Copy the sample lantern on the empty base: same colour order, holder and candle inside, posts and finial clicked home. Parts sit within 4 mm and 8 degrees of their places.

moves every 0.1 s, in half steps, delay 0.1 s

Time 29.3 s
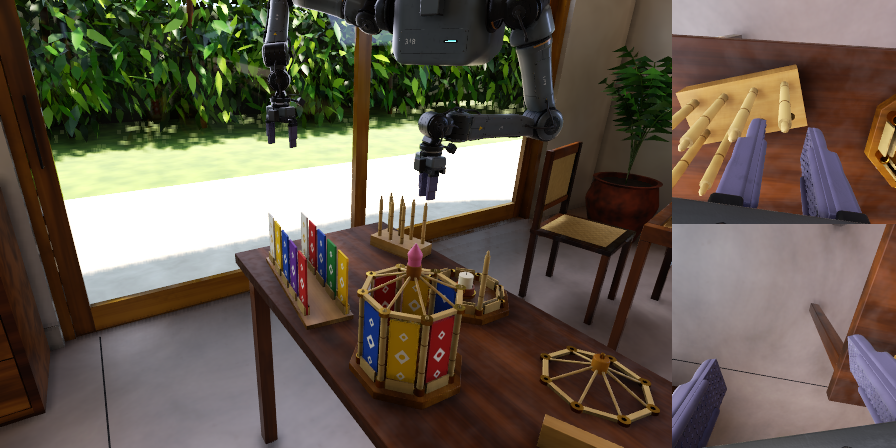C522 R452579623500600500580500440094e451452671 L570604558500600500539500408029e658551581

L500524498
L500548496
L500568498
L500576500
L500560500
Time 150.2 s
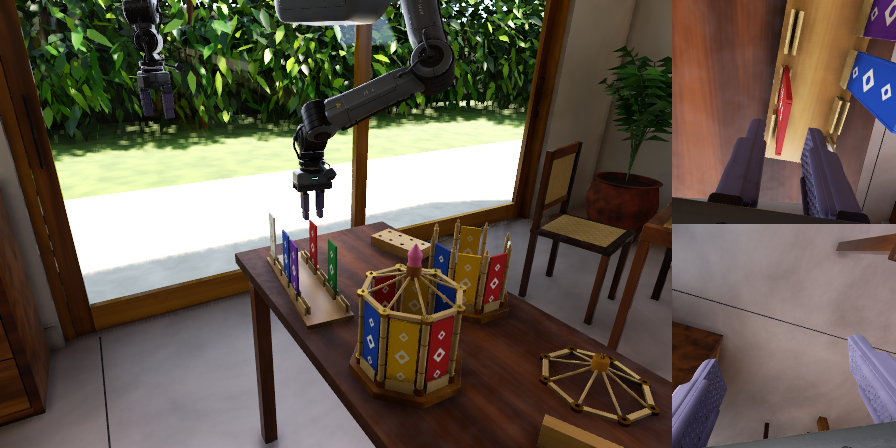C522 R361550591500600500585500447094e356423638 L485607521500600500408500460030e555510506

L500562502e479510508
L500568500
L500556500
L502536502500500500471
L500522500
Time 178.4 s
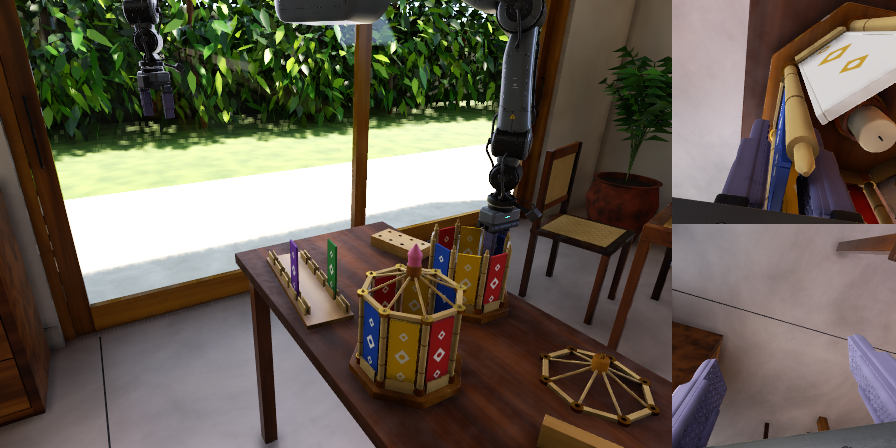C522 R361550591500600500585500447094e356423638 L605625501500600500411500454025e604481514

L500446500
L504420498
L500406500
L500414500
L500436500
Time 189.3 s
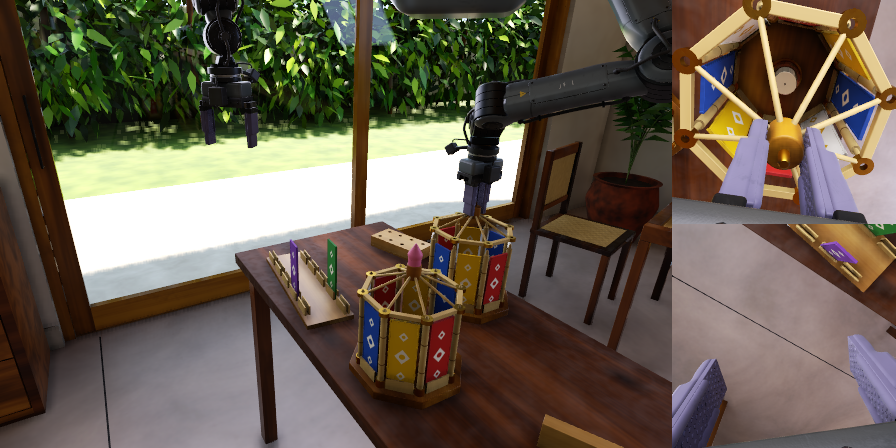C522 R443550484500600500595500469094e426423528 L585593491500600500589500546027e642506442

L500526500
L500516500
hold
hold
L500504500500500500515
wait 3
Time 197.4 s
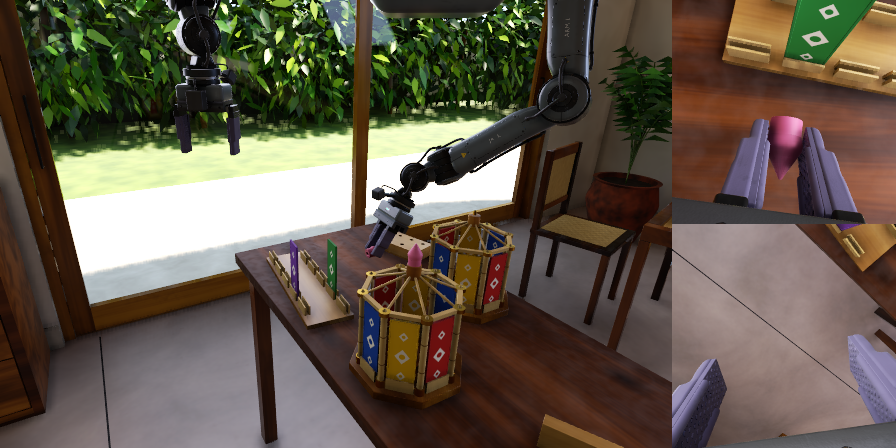C522 R437550464500600500599500484094e414423506 L525619495453586479459500591025e622524480

L498408500
L498424500
L498446500
L500472500
hold
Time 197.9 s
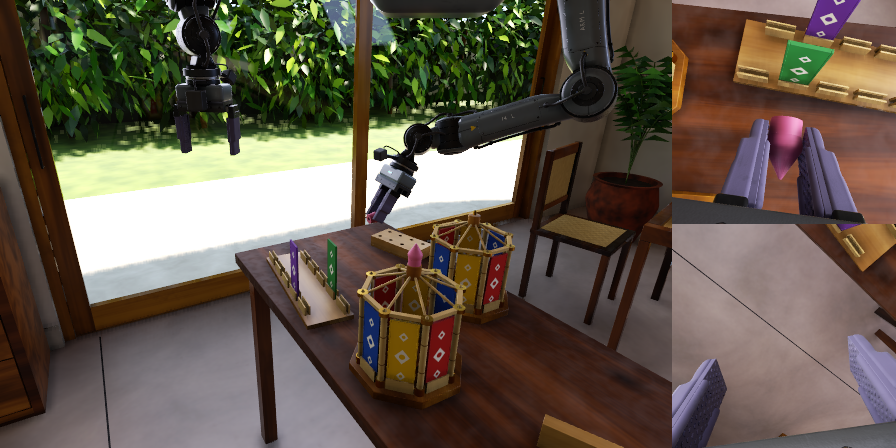C522 R437550464500600500599500484094e414423506 L525596495453586479459500591025e628521472

hold
hold
B500501500
B497507500
B491519499
B485532499
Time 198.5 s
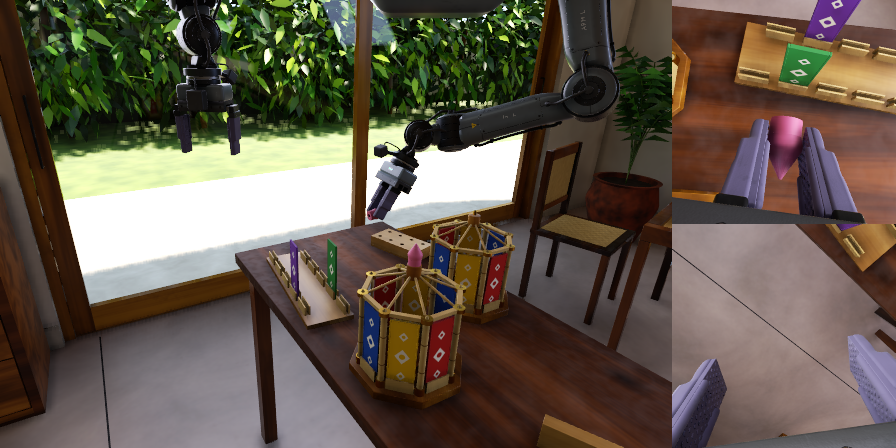C522 R438550464500600500599500484094e415423506 L525595495453586479459500591025e629521472

L506500503 B480543499
B477549499
B476552499
B477551499
B479546499
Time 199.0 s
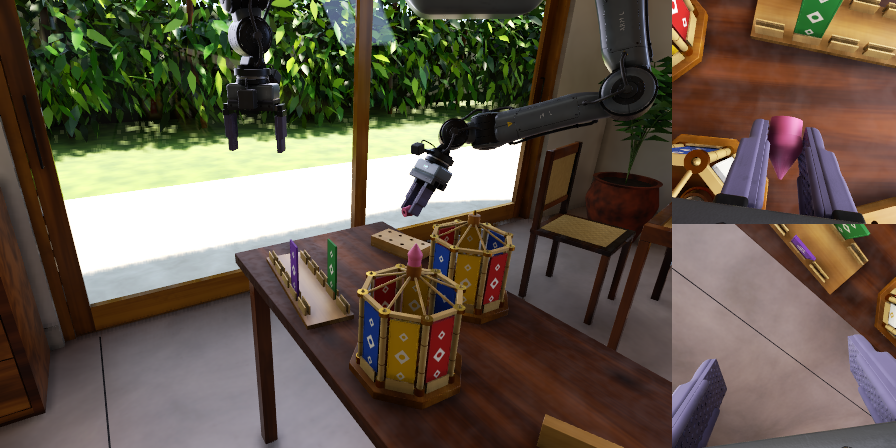C522 R463550472500600500599500483094e440423514 L550595503453586479459500591025e654521479

B483537499
B488526499
B494513500
hold
hold
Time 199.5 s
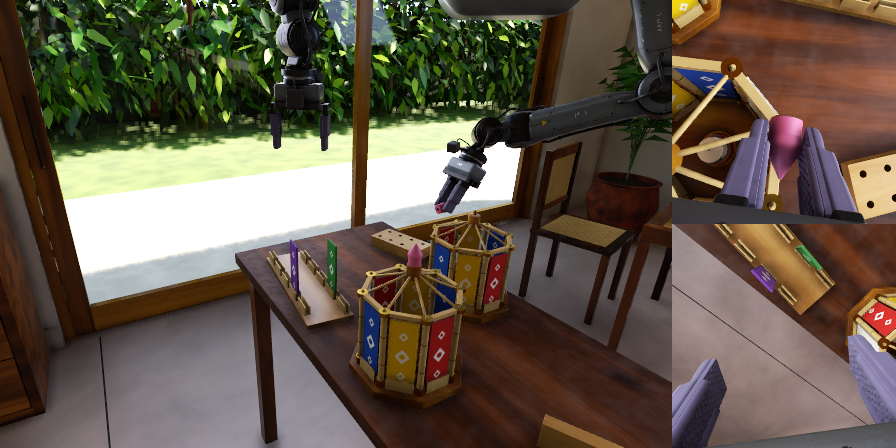C522 R482550478500600500599500483094e459423519 L570595508453586480460500592025e673521484

hold
hold
hold
hold
Le497498494
Le481488468
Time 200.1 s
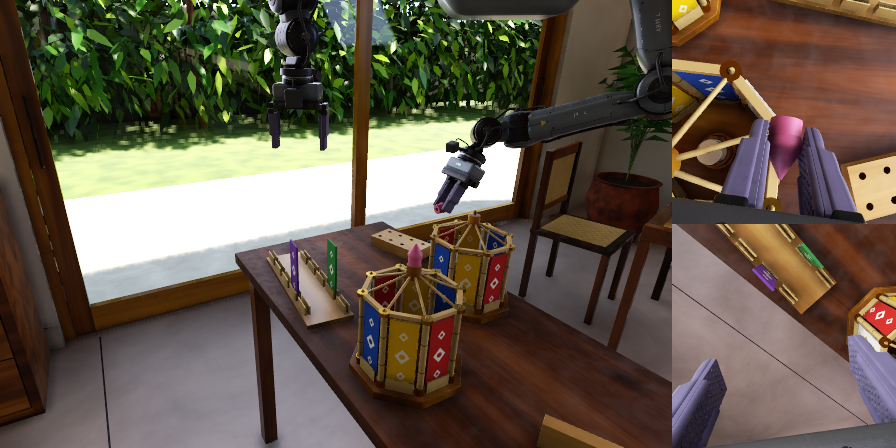C522 R481550477500600500599500483094e458423519 L569595508453586479460500592025e672521484

Le463478444
Le456472439
Le454472443
L500500502e451470449
Le448468455
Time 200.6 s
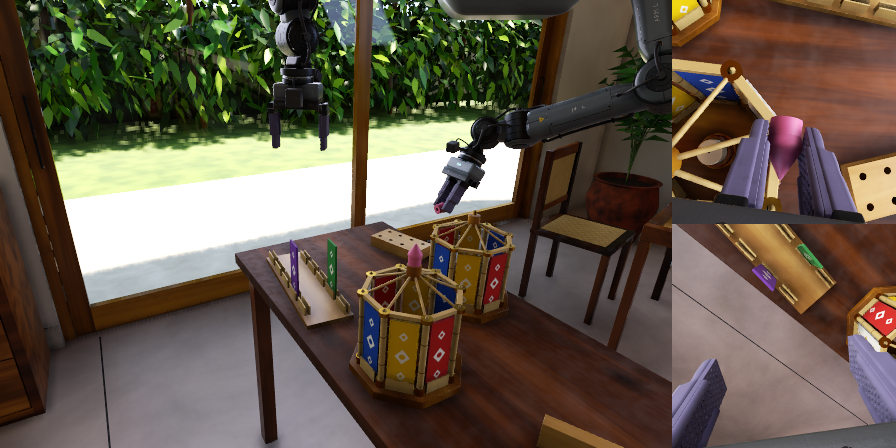C522 R481550477500600500599500483094e458423519 L569595508453586479460500591025e663515470

Le448466459
Le446464462
Le443464468
Le442464474
Le442464480
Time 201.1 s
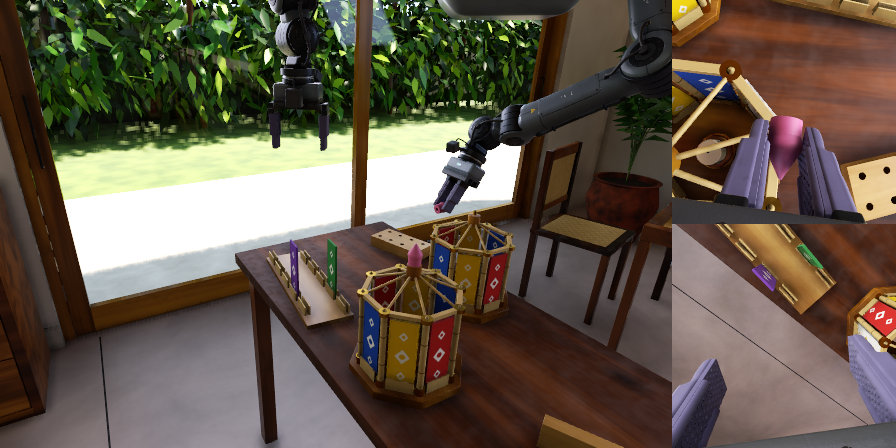C522 R481550477500600500599500483094e458423519 L569595508453586479460500592025e647505459

L500488498e461470484
L500470498e493482485
L502466500502490496500
L504474498505476492500
L506482499507468489500
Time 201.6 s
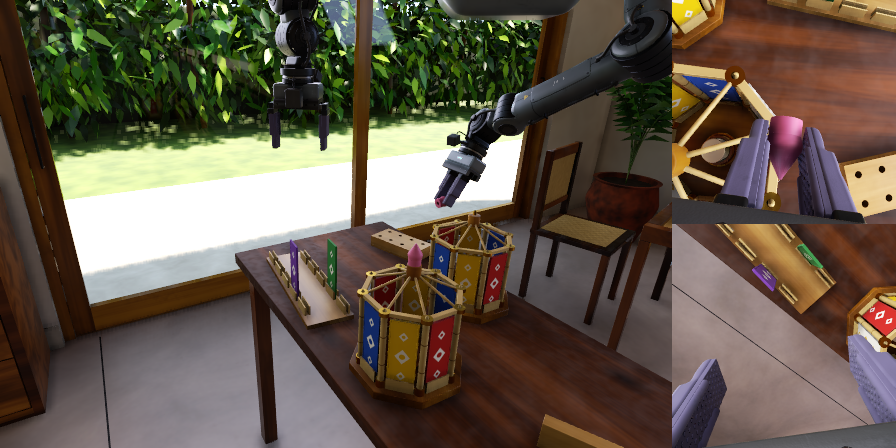C522 R481550477500600500599500483094e458423519 L569590508454586479457500590025e641500455

L506488497507464489500
L506492497507460489500
L506494497509460489500
L508494497511462489500
L508492497511462491500
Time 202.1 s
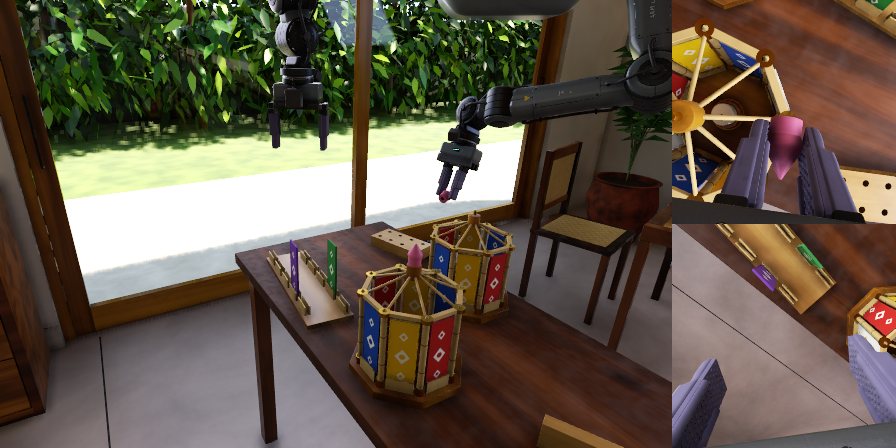C522 R481550477500600500599500483094e458423519 L571587507473593473429499570025e658516472

L508492497511460491500
L508494497511460493500
L508494499513460493500
L508494497513460493500
L508494499513462495500
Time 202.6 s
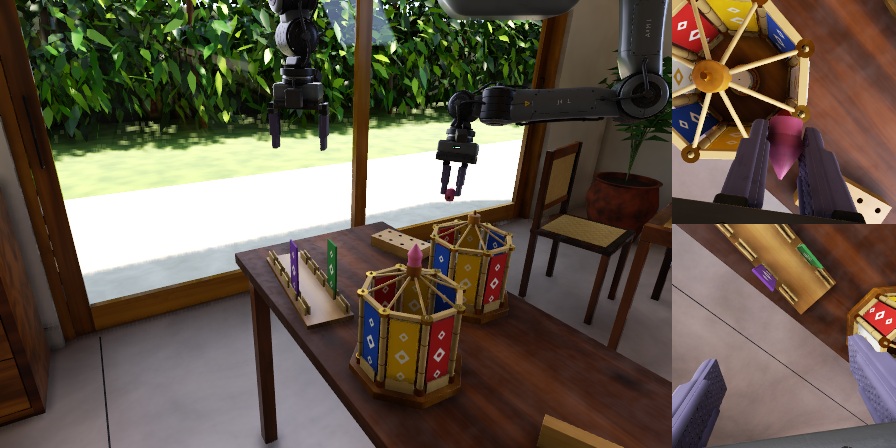C522 R481550477500600500599500483094e458423519 L574585506490597478408499539025e665525493

L508494497512462497500
L508494497514462497500
L506496499514462499500
L506496499514460501500
L506496497514460501500
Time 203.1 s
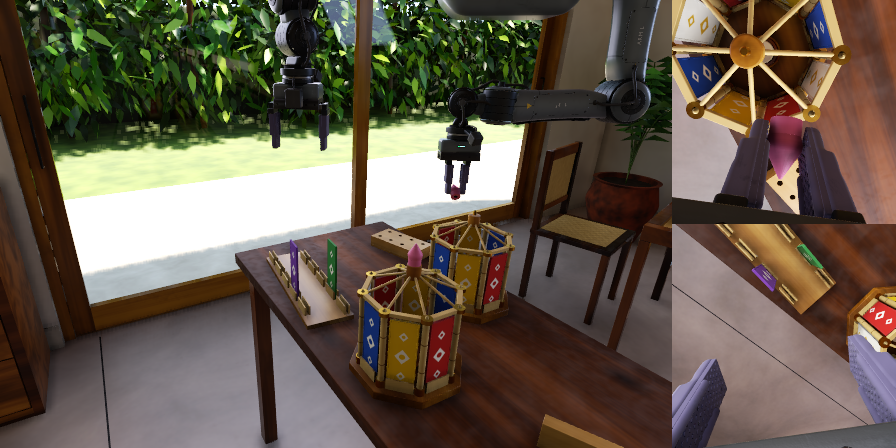C522 R481550477500600500599500483094e458423519 L576584506499599490400499502025e666527509

L506496499516462502500
L504496498514462503500
L504498496514460505500
L504498496514460505500
L504498498514462505500
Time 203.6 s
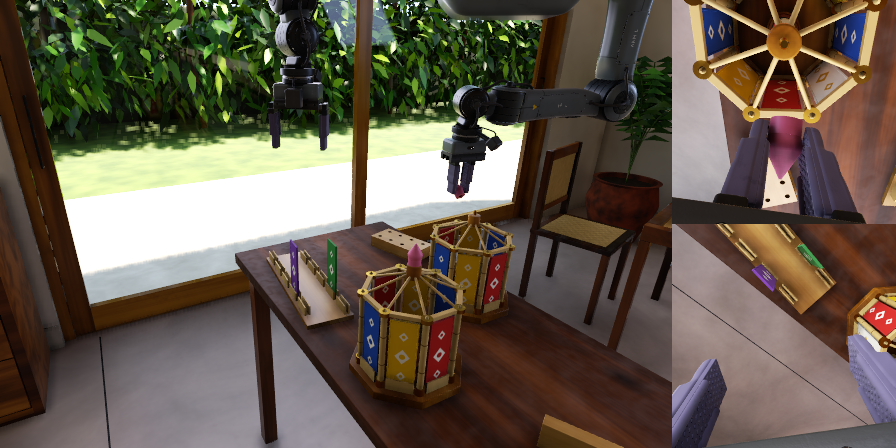C522 R481550477500600500599500483094e458423519 L578583505497600504407499464025e667527522

L504498496511462507500
L505498494511462509500
L503496494511462509500
L502498496511460511500
L503498494509460511500
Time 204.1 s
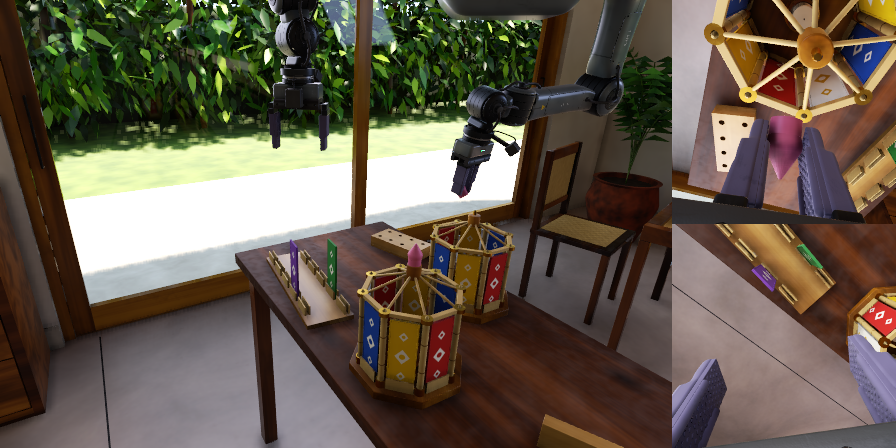C522 R481550477500600500599500483094e458423519 L579582504487598514426499433025e667525536

L503498494507462511500
L501498492507462513500
L503498492507460513500
L503498492507460515500
L503496490505462515500
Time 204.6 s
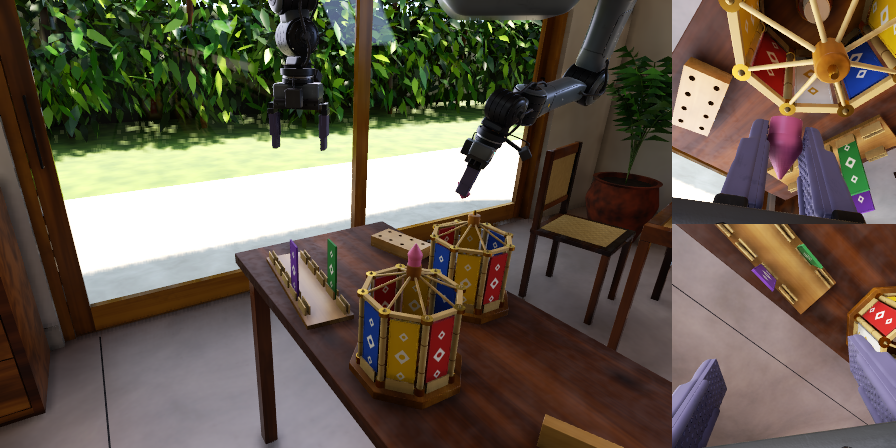C522 R481550477500600500599500483094e458423519 L579582502470594513457499410025e666519551

L501496492503462514500e474462562
L501496488501460514500e470460559
L505498490501460514500e468458555
L505498488501462514500e484464543
L505498488498462516500e499472530
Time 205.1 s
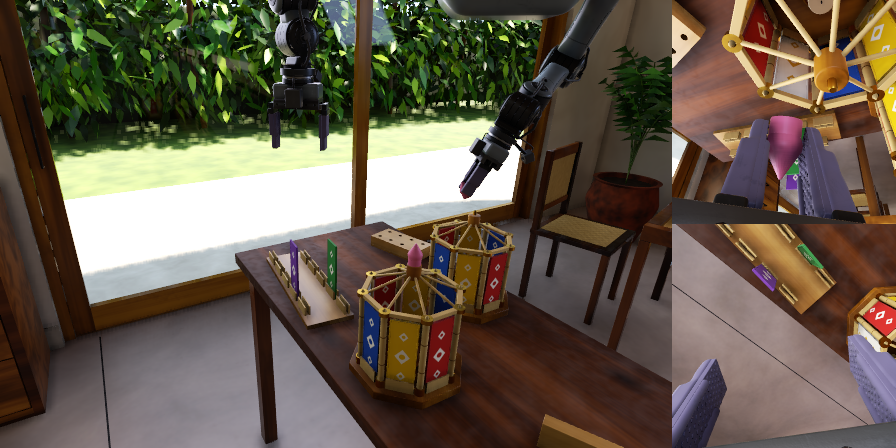C522 R481550477500600500599500483094e458423519 L580581499454589502493498400025e657508569

L505498486498460516500e501474530
L505496488498460516500e512480523
L503496488497462514500e518482520
L505498486495462514500
L505500488493460513500e506476521
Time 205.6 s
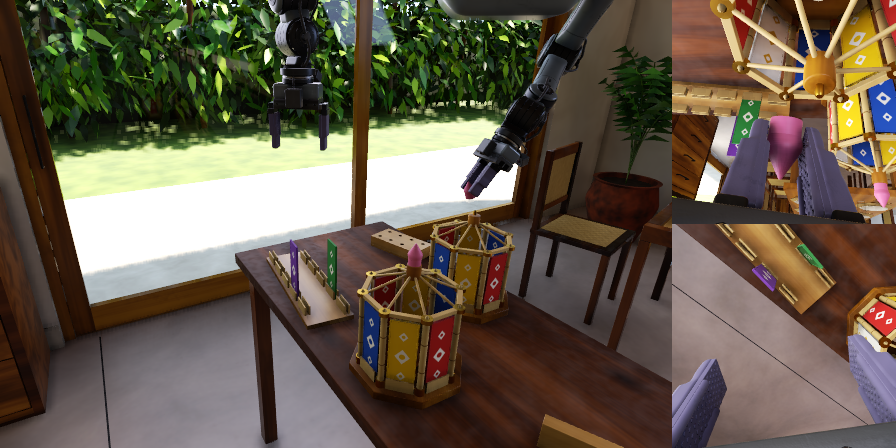C522 R482550477500600500599500483094e458423519 L582580496445581481531499405025e659502576

L507502487491460513500e515484514
L509502487491462513500e507484515
L507502487491462513500e503488510
L507504491491460511500e497488508
L507506491489460509500e487490509
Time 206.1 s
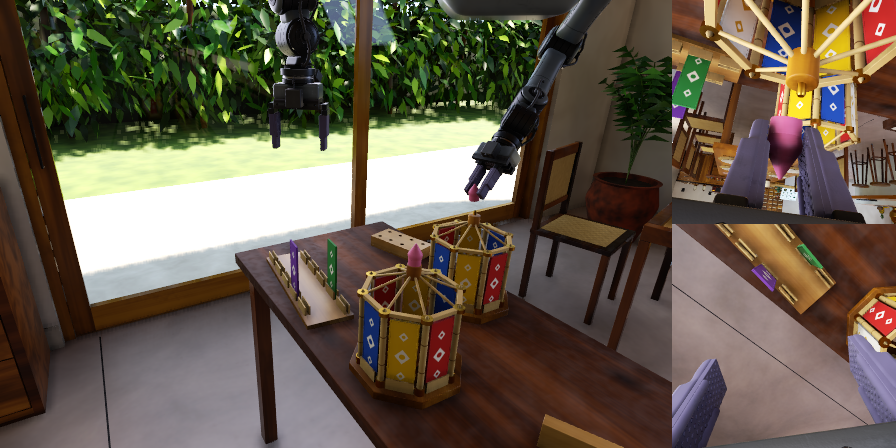C522 R481550477500600500599500483094e458423519 L583580492447571454564498423025e661497580

L505508492491468507500e488498503
L505512494493478505500e496506496
L505512494496488504500e499506494
Le500504496
hold
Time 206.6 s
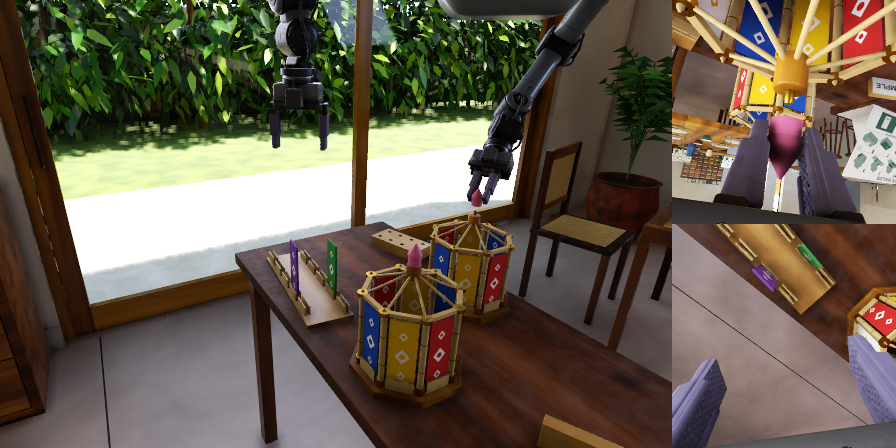C522 R482550477500600500599500483094e458423519 L585583490457564437582498442025e659497581

hold
L500510502498500500500
L498520502496500502500
L498522500496500502500
L500520500
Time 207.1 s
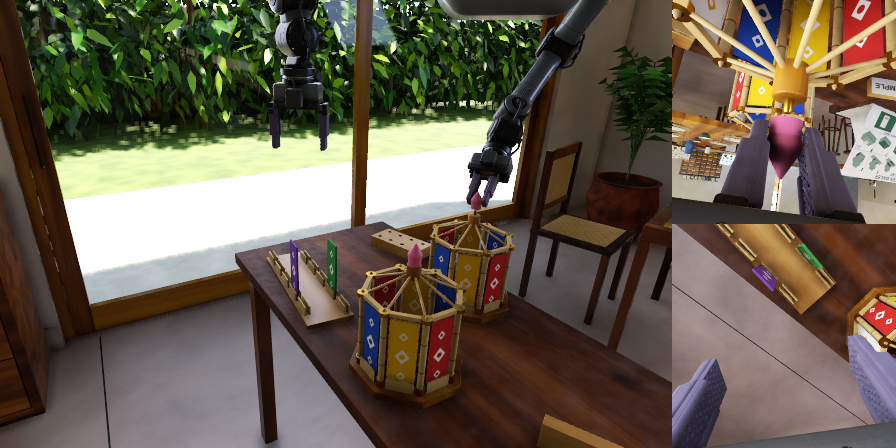C522 R481550477500600500599500483094e458423519 L585585490457563435582498443025e659498579

L500512500
hold
hold
L500506500
L500512500
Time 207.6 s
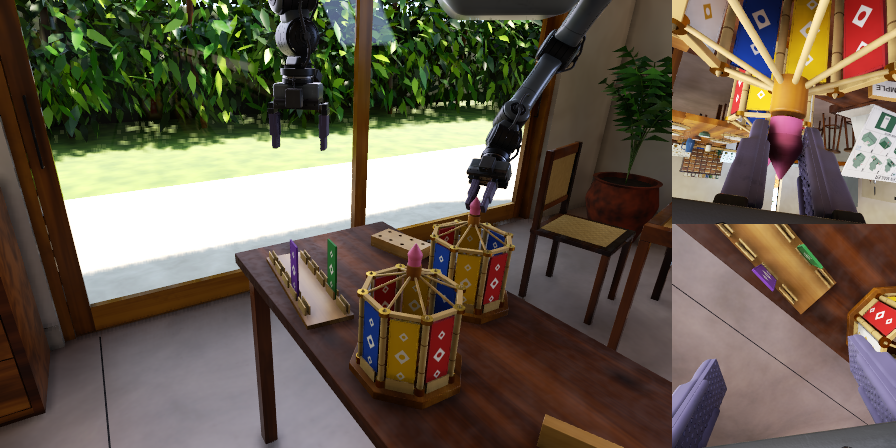C522 R481550477500600500599500483094e458423519 L585588490456562435582497443025e659500578

L500514500
L502520502
hold
hold
L502504502
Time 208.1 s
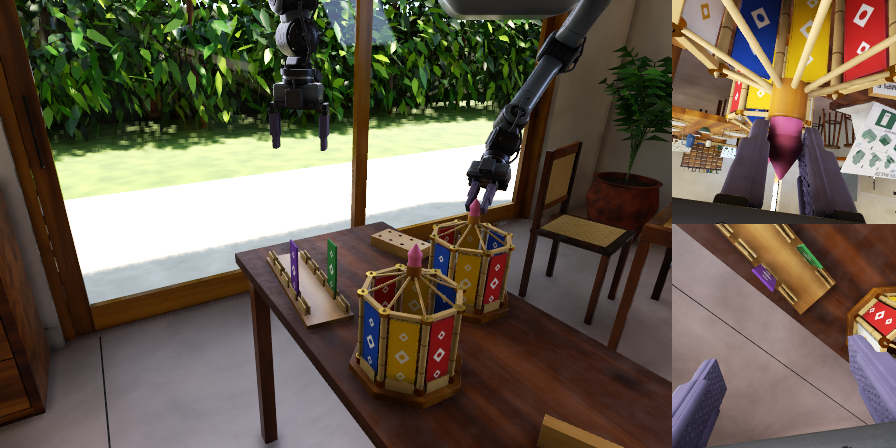C522 R482550477500600500599500483094e458423519 L585589490456560434582497443026e659500578

L502494502
L500490502
hold
hold
hold
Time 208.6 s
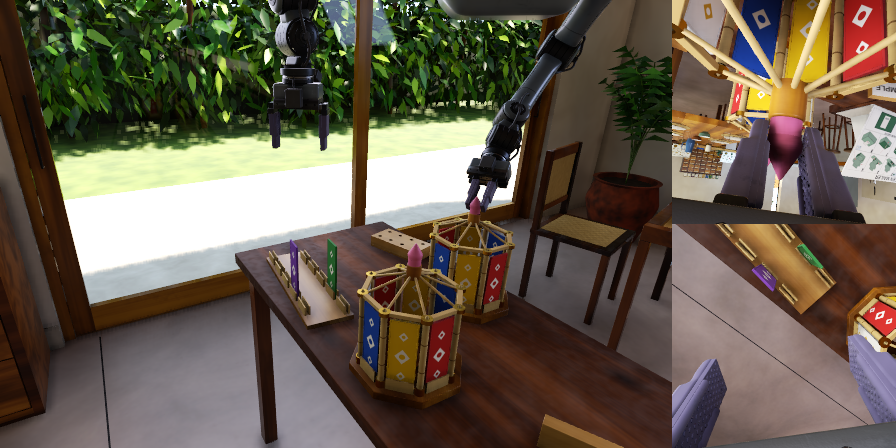C522 R481550477500600500599500483094e458423519 L585588490457562435582497443025e659499578

L500504500
L500510500500500500517
hold
hold
hold
hold
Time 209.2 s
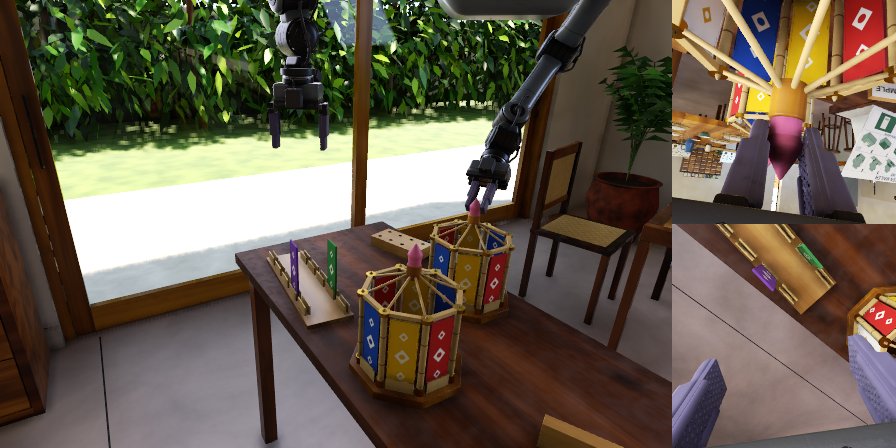C522 R481550477500600500599500483094e458423519 L585589490457562435582497443029e659500578

hold
hold
hold
L511484515
L523466532500500500540
L532444545500500500540
